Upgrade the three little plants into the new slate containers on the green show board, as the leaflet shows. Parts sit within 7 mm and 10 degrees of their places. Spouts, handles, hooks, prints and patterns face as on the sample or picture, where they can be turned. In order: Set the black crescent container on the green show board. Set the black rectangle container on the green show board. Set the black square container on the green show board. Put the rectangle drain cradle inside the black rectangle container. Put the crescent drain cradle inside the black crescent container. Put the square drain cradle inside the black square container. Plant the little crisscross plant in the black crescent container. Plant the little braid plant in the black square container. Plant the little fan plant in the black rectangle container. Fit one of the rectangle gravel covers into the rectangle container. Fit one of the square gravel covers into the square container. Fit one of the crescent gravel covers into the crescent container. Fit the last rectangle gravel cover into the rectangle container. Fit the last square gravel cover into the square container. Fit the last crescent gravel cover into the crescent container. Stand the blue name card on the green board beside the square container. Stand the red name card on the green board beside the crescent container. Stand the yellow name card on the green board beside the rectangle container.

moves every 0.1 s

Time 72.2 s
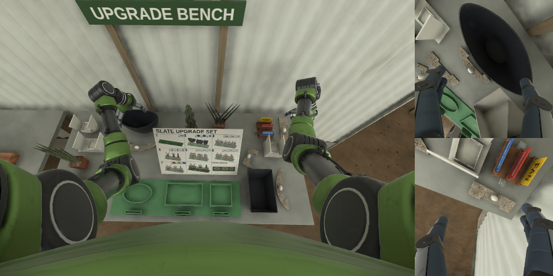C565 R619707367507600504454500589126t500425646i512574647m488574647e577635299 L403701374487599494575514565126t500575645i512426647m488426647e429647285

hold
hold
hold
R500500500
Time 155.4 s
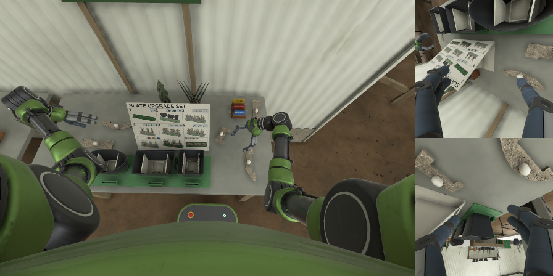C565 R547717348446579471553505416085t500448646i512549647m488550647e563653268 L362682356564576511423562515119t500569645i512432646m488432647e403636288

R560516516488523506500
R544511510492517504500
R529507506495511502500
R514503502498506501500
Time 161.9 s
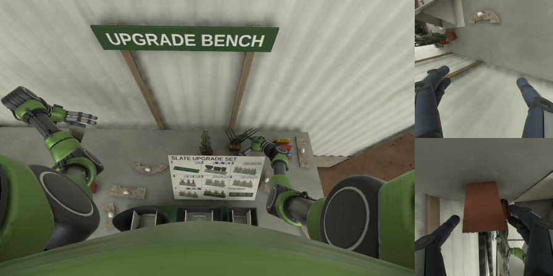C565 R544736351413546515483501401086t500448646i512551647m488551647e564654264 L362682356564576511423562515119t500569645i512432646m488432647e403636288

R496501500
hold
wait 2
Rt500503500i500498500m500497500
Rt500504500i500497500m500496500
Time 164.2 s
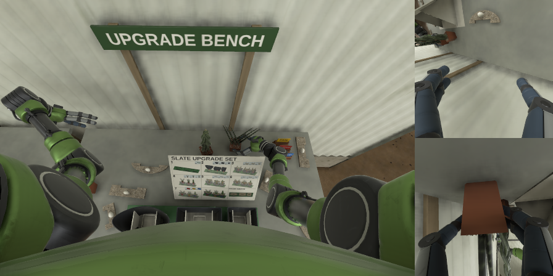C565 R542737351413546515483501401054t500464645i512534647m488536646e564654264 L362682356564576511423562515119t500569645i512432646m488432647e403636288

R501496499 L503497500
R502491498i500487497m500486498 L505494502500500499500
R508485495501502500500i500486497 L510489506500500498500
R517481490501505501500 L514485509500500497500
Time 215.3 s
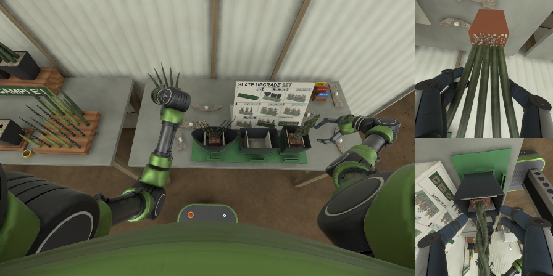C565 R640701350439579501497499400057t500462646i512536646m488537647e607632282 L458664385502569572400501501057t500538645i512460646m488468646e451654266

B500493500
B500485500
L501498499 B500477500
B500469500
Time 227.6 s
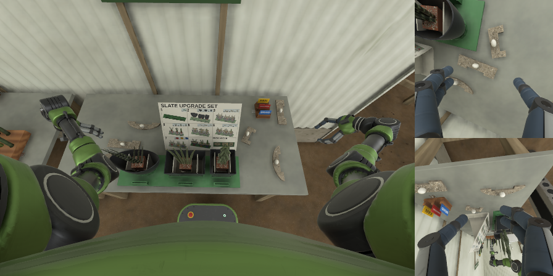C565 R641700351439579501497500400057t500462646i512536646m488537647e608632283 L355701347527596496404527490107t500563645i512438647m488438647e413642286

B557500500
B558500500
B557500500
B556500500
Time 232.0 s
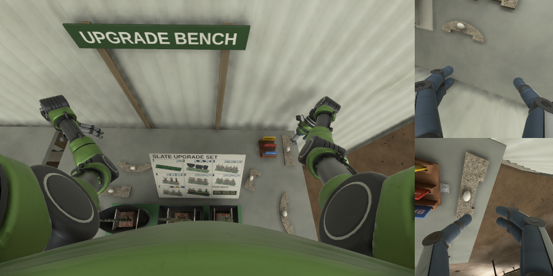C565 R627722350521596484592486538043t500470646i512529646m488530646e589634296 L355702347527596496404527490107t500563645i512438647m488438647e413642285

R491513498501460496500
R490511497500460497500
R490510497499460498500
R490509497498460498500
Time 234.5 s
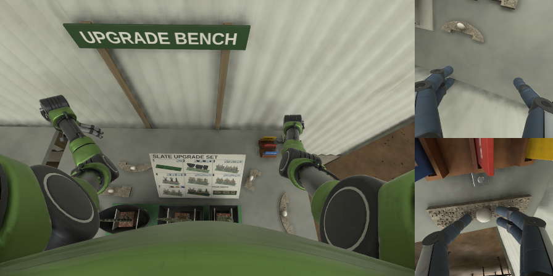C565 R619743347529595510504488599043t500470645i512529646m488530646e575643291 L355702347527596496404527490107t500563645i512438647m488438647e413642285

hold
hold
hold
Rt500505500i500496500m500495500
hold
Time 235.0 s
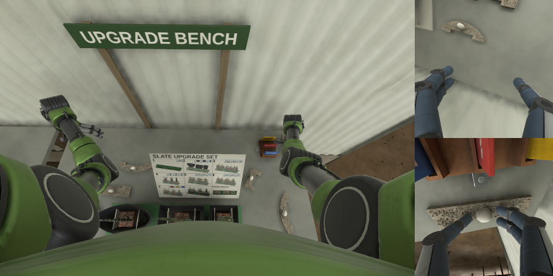C565 R619743348529595510504488599041t500470645i512528646m488529646e576642292 L355702347527596496404527490107t500563645i512438647m488438647e413642285

Ri500496500m500495500
Rt500505500i500496500m500495500
Ri500496500m500495500
Rt500505500i500496500m500495500
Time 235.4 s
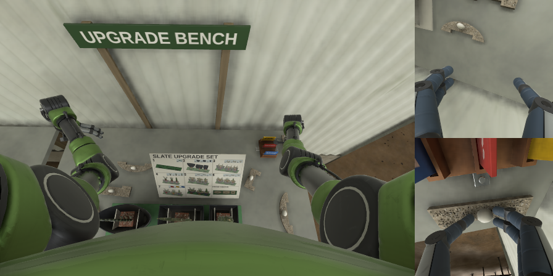C565 R619743347529595510504488599032t500474645i512524646m488523646e576642292 L355702347527596496404527490107t500563645i512438647m488438647e413642286

Ri500496500m500495500
Rt500504500i500496500m500495500
Rt500504500i500496500m500495500
Rt500504500i500496500m500495500
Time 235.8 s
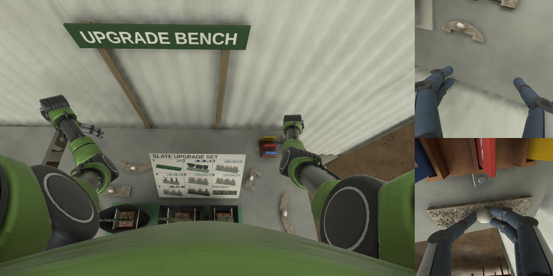C565 R619743347529595510504488599023t500479645i512519646m488517647e576642292 L355702347527596496404527490107t500563645i512438647m488438647e413642285

Rt500504500i500496500m500501500
Rt500499500i500496500
Rt500501500i500501500m500498499
Rt500505498i500497499m500493498
Rt500511497i500494498m500489497
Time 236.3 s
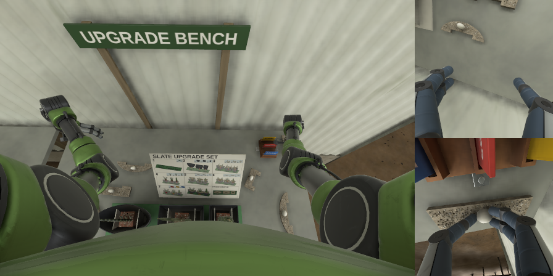C565 R619744347529595510504488599019t500480645i512516646m488516646e576642292 L355702347527596496404527490107t500563645i512438647m488438647e413642285

Rt500514495i500490497m500488496
R501498499
R500492499i500491497
R501483500500502499500t500511496i500493497m500491497
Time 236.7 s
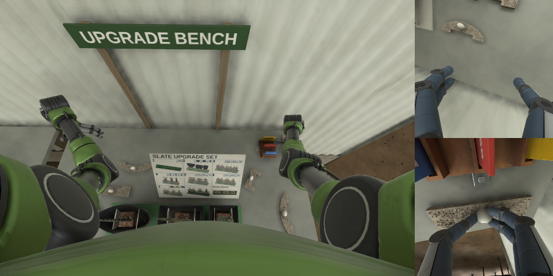C565 R619742347529595510505488599016t500482645i512515646m488514646e575643290 L355702347527596496404527490107t500563645i512438647m488438647e413642285

R501471503500506497500t500508497i500494498m500493498
R501468504500508496500
R501471504500508496500t500509497
R501480503500506496500t500510497i500492497m500492497
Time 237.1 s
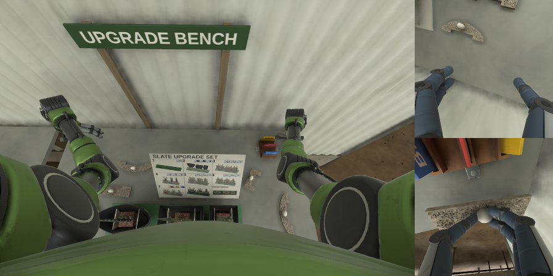C565 R619733349533594508512488598017t500482645i512516646m488515646e573645288 L355702347527596496404527490107t500563645i512438647m488438647e413642285

R501489501t500512496i500491497m500490497
Ri500490496m500490496
hold
hold
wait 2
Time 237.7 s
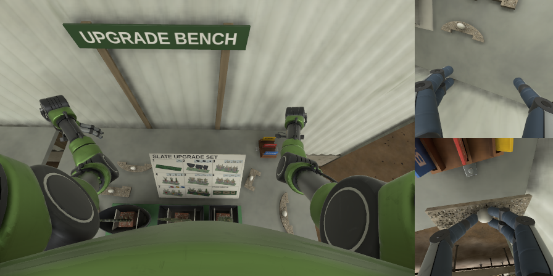C565 R619731349535593507514487598016t500482645i512515646m488514646e573645287 L355702347527596496404527490107t500563645i512438647m488438647e413642285

R501499499
R502500499
hold
hold
hold
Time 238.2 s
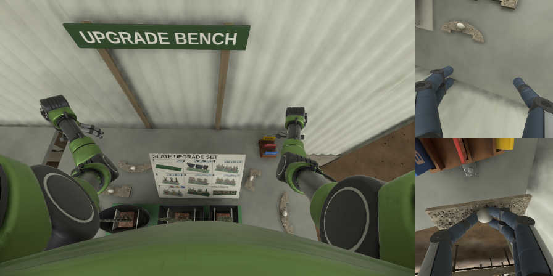C565 R620732349535593507514488598016t500482645i512515646m488514646e573645288 L355702347527596496404527490107t500563645i512438647m488438647e413642285

R500498499
R500494499e501493503 L500494499e499494502
R500487499e501486503 L500487499e499487502
R500481499e501480503 L500481499e499481502
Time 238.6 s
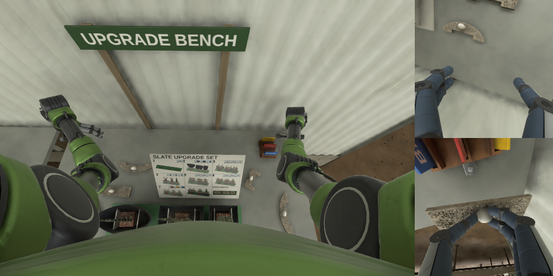C565 R620731349535593507514488598016t500482645i512515646m488514646e573645288 L355701347527596496404527490107t500563645i512438647m488438647e413643285

R500482498e501480503 L501482499e500481501
R500488498 L501488499
hold
hold
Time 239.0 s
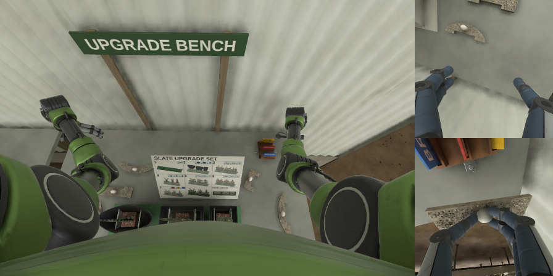C565 R620732349535593507514487598016t500482645i512515646m488514646e573645288 L355702347527596496404527490107t500563645i512438647m488438647e413642285

hold
B497500500
B490500500
B479500500
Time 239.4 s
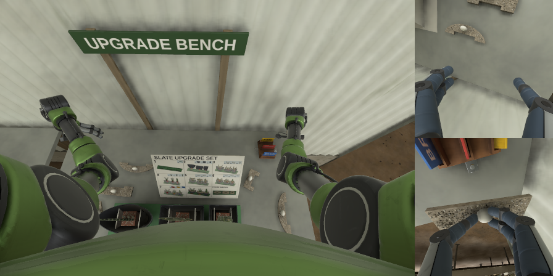C565 R620732348535593507514488598016t500482645i512515646m488514646e573645286 L355702346527596495404527489107t500563645i512438647m488438647e413642284

B468500500
B457500500
B448500501
B441500501
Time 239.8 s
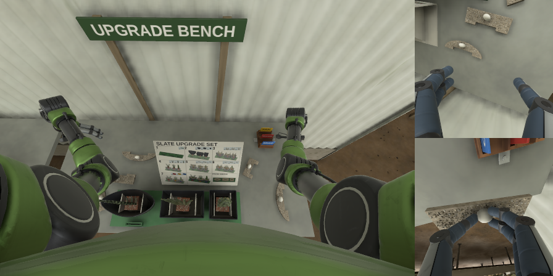C565 R620732348535593507514488598016t500482645i512515646m488514646e573645289 L355702346527596496404527489107t500563645i512438647m488438647e413643287

B437499500
B434499500
B433500501
B434500501
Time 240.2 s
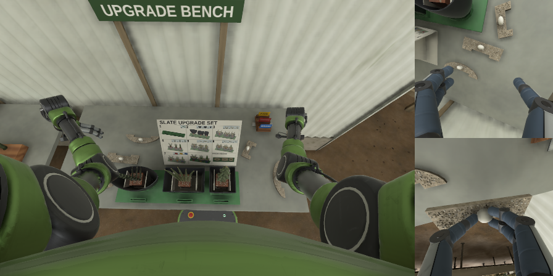C565 R620732349535593507514487598016t500482645i512515646m488514646e573645288 L355702347527596496404527490107t500563645i512438647m488438647e413642285

B436500500
B440500500
B447500501
B455500501
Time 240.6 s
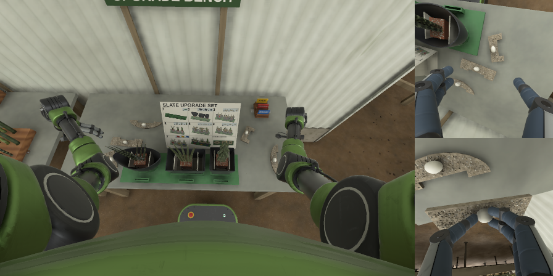C565 R620731350535593507514487598016t500482645i512515646m488514646e573645292 L355701348527596496404527490107t500563645i512438647m488438647e413642290

B464500500
B475500500
B486499500
hold
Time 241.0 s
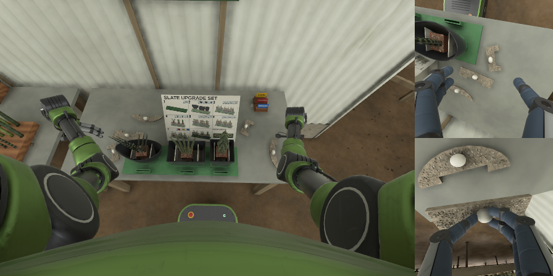C565 R620731350535593507514487598016t500482645i512515646m488514646e573644290 L355701348527596496404527490107t500563645i512438647m488438647e413642288

hold
hold
hold
hold
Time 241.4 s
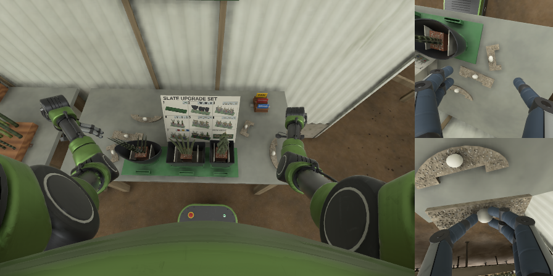C565 R620732349535593507514488598016t500482645i512515646m488514646e573644287 L355702347527596496404527489107t500563645i512438647m488438647e413642284

Ri500489495m500491497 L500498495
hold
hold
hold
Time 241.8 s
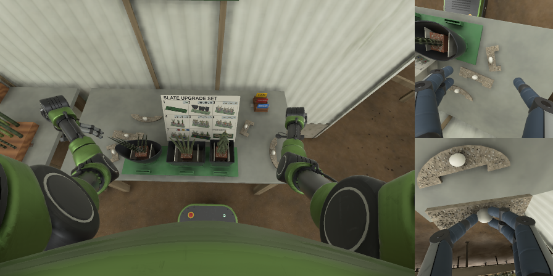C565 R620732349535593507514487598016t500482645i512515646m488514646e573645288 L355702347527596496404527490107t500563645i512438647m488438647e413642286

hold
hold
hold
R497498500501502500500
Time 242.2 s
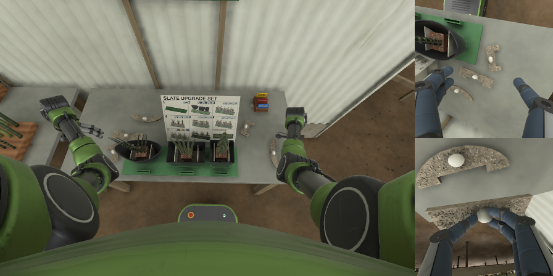C565 R620732349535593507514487598016t500482645i512515646m488514646e573645287 L355702347527596496404527490107t500563645i512438647m488438647e413642285

R493497503501504500500
R485495509503508501500
R476493514504513502500
R463489522507520503500
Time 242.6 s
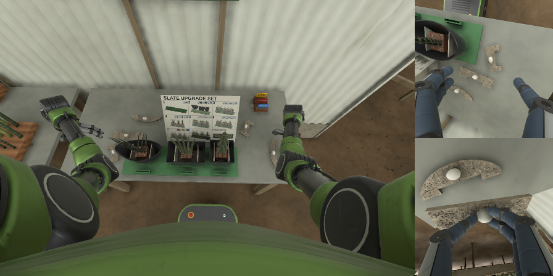C565 R614730353535593506525484596016t500482645i512515646m488514646e572644289 L355702347527596496404527490107t500563645i512438647m488438647e413642285

R451485529508527503500
R441481533509531504500
R435478534509533505500
R433474532509534506500
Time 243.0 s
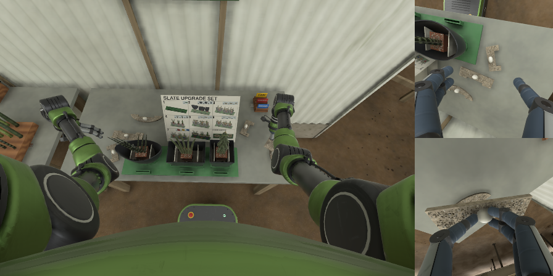C565 R594724364533594504557477579016t500482645i512515646m488514646e568642294 L355702347527596496404527490107t500563645i512438647m488438647e413642285

R432470529508533506500
R432467524506531507500
R431465520504528508500
R430465513502525508500
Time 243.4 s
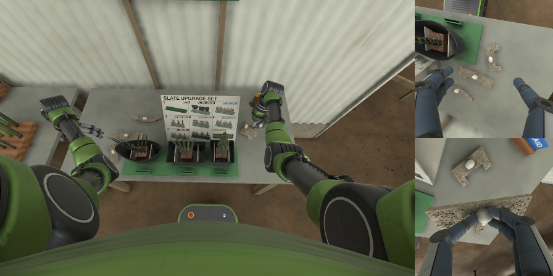C565 R571714372527596499582478552016t500482645i512515646m488514646e563641297 L355702347527596496404527490107t500563645i512438647m488438647e413642285

R428467508500522507500
R426473501497519505500
R424479497495516503500
R422485492494513501500
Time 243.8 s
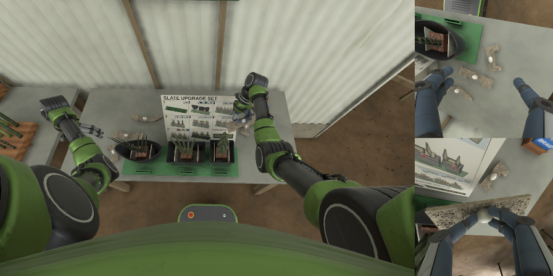C565 R545705373521597491593483533016t500482645i512515646m488514646e555640298 L355702347527596496404527490107t500563645i512438647m488438647e413642285

R422490489493511500500
R422495486493510499500
R423497484493510499500
R423499482495510499500
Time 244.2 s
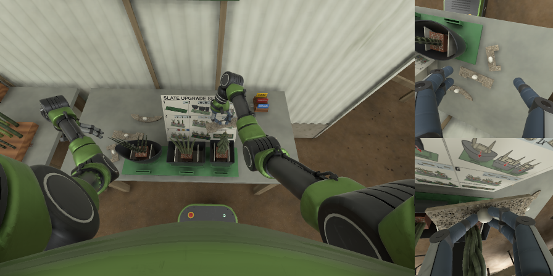C565 R519704369521596480596484523016t500482645i512515646m488514646e545638300 L355702347527596496404527490107t500563645i512438647m488438647e414642285

R423501480496509499500
R424504478497509500500
R425506476497509500500
R428512472498510502500
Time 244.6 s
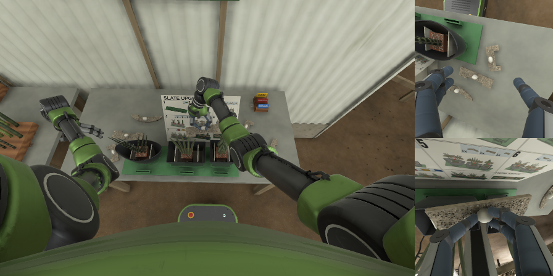C565 R492705362520594474598484514016t500482645i512515646m488514646e534635300 L356702347527596496404527490107t500563645i512438647m488438647e414642285

R433516470500511503500
R445522468501510504500
R460524470501508503500
R478522477
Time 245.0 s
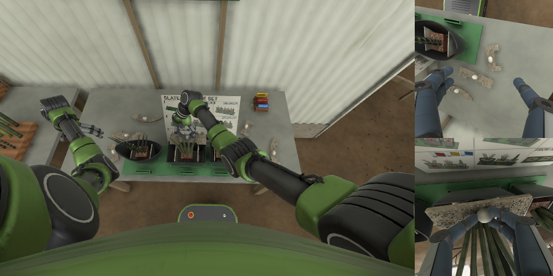C565 R474713352514595472599486503016t500482645i512515646m488514646e527636296 L356702347527596496404527490107t500563645i512438647m488438647e414642285

R491517485501502502500
R498509492
hold
R501500498
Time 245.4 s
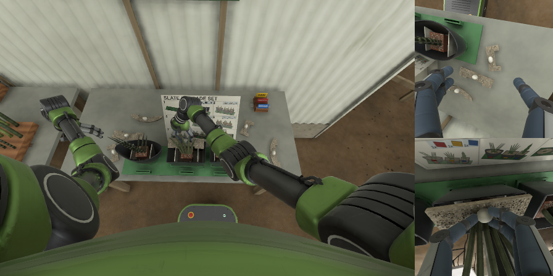C565 R472716349512595472599488502016t500482645i512515646m488514646e527637294 L356702347527596496404527490107t500563645i512438647m488438647e414642285

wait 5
R502498499
hold
R502498499
hold
hold
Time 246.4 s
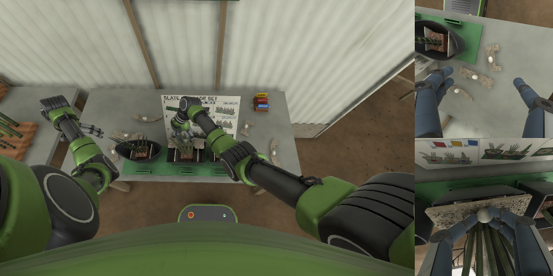C565 R473716349512595473599488502016t500482645i512515646m488514646e527637293 L356702347527596496404527490107t500563645i512438647m488438647e414642285

R501499498499500499500
R501501496498500499500
R501504494496500498500
R501507492496500498500
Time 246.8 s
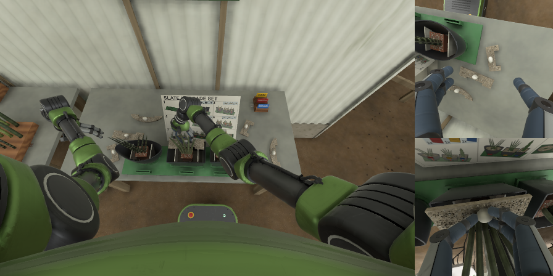C565 R473718348514594470599486502016t500482645i512515646m488514646e526636295 L356702347527596496404527490107t500563645i512438647m488438647e414642285

R501509493497500498500
R501511495
R502511497
R502510497
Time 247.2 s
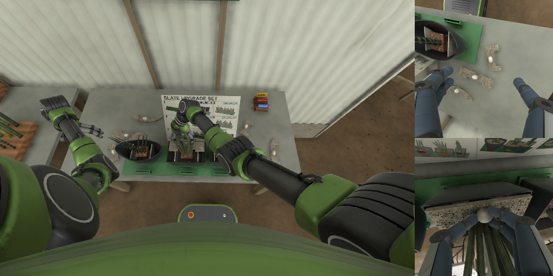C565 R473722347515593468599485503016t500482645i512515646m488514646e524634297 L356702347527596496404527490107t500563645i512438647m488438647e414642285

R501508498
R501507499
R501505499
R501504499
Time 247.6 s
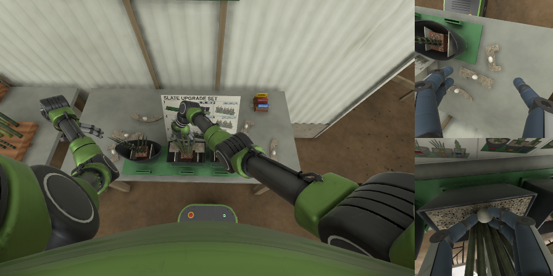C565 R473725347515593468599485503016t500482645i512515646m488514646e523632299 L356702347527596496404527490107t500563645i512438647m488438647e414642285

hold
hold
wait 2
Rt500505499i500494498m500495499
R502497499t500499500i500499500m500499500
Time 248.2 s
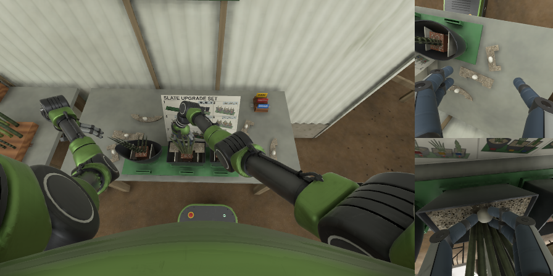C565 R473725347515594468599485503016t500482645i512515646m488514646e523631299 L356702347527596496404527490107t500563645i512438647m488438647e414642285

R502494500t500499500i500502500m500501500
R502490501t500498500i500503500m500503500
R502481505t500497500i500504500m500504500
R504473508499499500500t500492500i500509500m500511500
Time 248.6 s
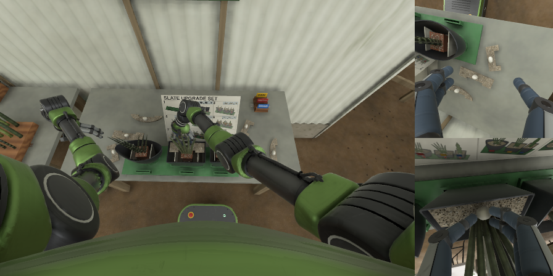C565 R473722348515594468599485503022t500479645i512518646m488517647e524632298 L356702347527596496404527490107t500563645i512438647m488438647e414642285

R518464516499497499500t500492500i500510500m500512499
R534460522498495498500t500494500i500509500
R552460526499493498500t500497500m500505500
R563464526499491499500t500498500
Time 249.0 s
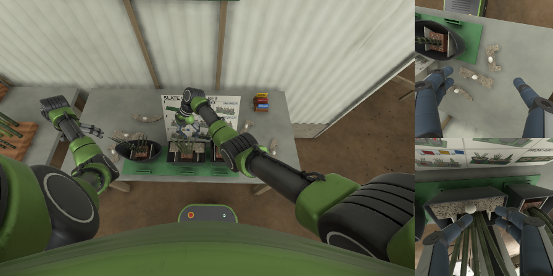C565 R482710355518593468598484507040t500471645i512528646m488528646e529634300 L356702347528596496404527490107t500563645i512438647m488438647e414642285

R572471522501491499500
R577478517503491500500m500501500
R580489509506491501500
R581498504508492502500
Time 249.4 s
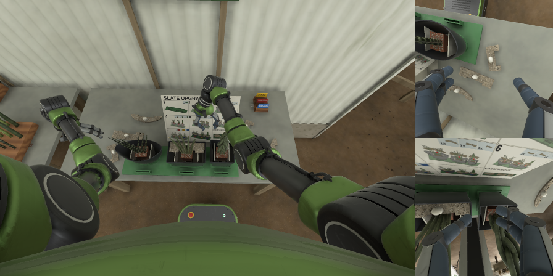C565 R506702362520594473597484517042t500470645i512529646m488529647e539638297 L356702347527596496404527490107t500563645i512438647m488438647e414642285

R582508497510492502500
R581514492512493503500
R580519488514493503500
R577521486515494503500
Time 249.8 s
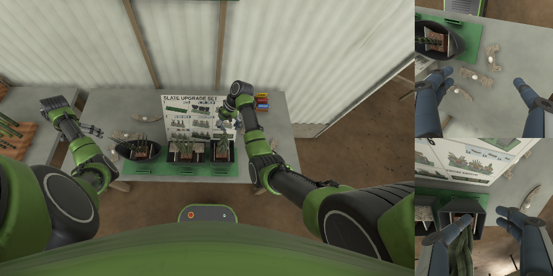C565 R534706361518598488596485523043t500470645i512529646m488529647e551647286 L355702347528596496404527490107t500563645i512438647m488438647e414642285

R570521485514495502500
R559518485513496502500
R543513489509497501500
R528508492506498500500
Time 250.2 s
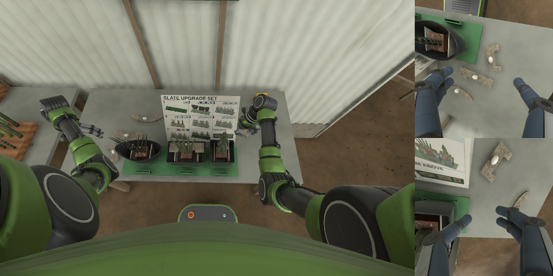C565 R553712357516599502595484526043t500470645i512529646m488529647e558652273 L355702347527596496404527490107t500563645i512438647m488438647e413642285

R515504496
hold
hold
hold
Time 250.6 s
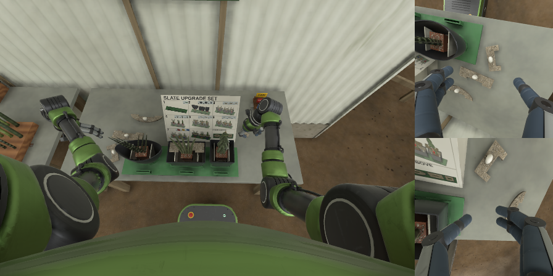C565 R558714356516599506595483527043t500470645i512529646m488529647e559653271 L355702347527596496404527490107t500563645i512438647m488438647e413642285

hold
hold
hold
R500500499
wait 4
B505498500
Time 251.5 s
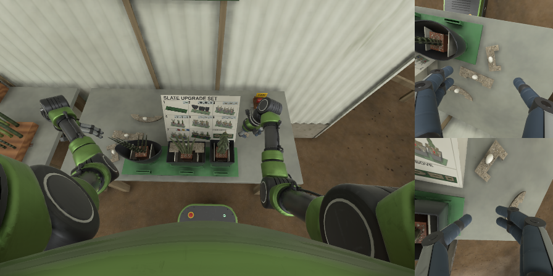C565 R558714356516599506595483527043t500470645i512529646m488529647e559653271 L355702347527596496404527490107t500563645i512438647m488438647e413642285

B514495500
B525491500
B534487500
B542484500
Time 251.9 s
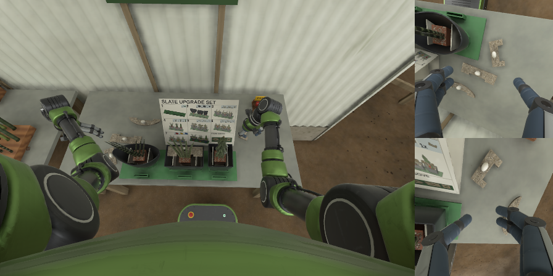C565 R559713358516598506595483526043t500470645i512529646m488529647e560653274 L356702349528596496404527490107t500563645i512438647m488438647e414642288

B547482500
B551482500
B552481500
R499498497501500500500 B550481500
